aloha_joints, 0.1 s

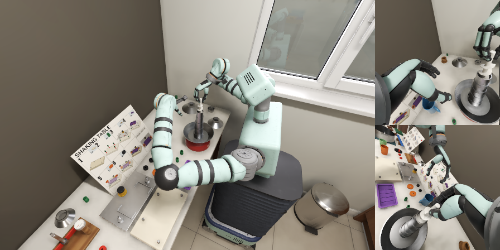R joints 91 50 -21 128 133 -127 108, 381 -61 344, -6 18 -98, 84 54 5, 5, tips 12 29 104, 18 47 105, 3 46 105. L joints 96 66 -49 107 131 -76 63, 468 52 331, -31 -41 -86, -80 60 1, 53, tips 13 -6 105, 18 -72 106, 3 -72 106. Torso joints 185. Base. Camera 144 685 898, 28 -67 -69, -92 -39 0
[1.673, 1.151, -0.857, 1.876, 2.283, -1.322, 1.096, 0.66, 0.013, -0.006, 0.105, 0.018, -0.072, 0.106, 0.003, -0.072, 0.106, 1.580, 0.874, -0.374, 2.234, 2.319, -2.213, 1.890, 0.07, 0.012, 0.029, 0.104, 0.018, 0.047, 0.105, 0.003, 0.046, 0.105, 0.185, 0.000, 0.000, 0.000]

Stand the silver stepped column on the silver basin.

[1.674, 1.150, -0.858, 1.875, 2.284, -1.323, 1.096, 0.66, 0.013, -0.006, 0.105, 0.018, -0.072, 0.106, 0.003, -0.072, 0.106, 1.504, 0.852, -0.369, 2.295, 2.256, -2.217, 1.889, 0.00, 0.013, 0.035, 0.102, 0.017, 0.042, 0.103, 0.004, 0.045, 0.104, 0.185, 0.000, 0.000, 0.000]
